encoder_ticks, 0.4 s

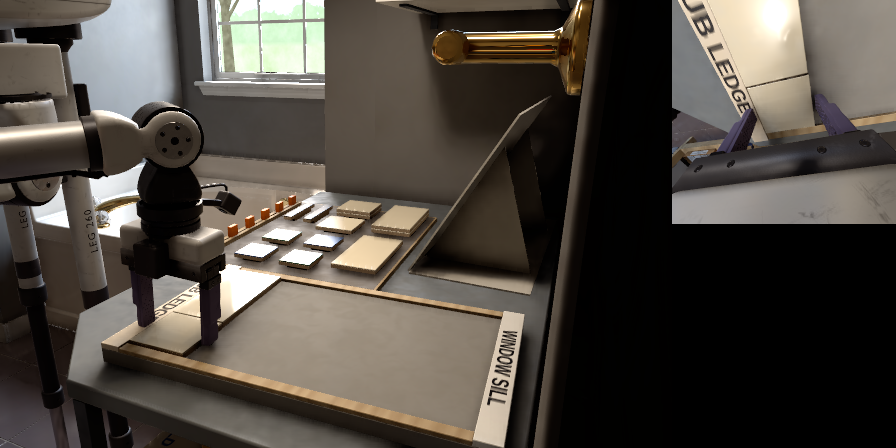R joints 65 98 -80 130 -76 94 -36, 589 4 38, -4 -2 -100, 97 22 -4, 82. Torso joints 534. Base. Camera 1070 -339 339, -56 77 -30, 81 58 0
2787,3163,1134,3530,1185,3117,1635,82,534,0,0,2048

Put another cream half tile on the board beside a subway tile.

2745,3200,1187,3519,1248,3134,1678,85,534,0,0,2048
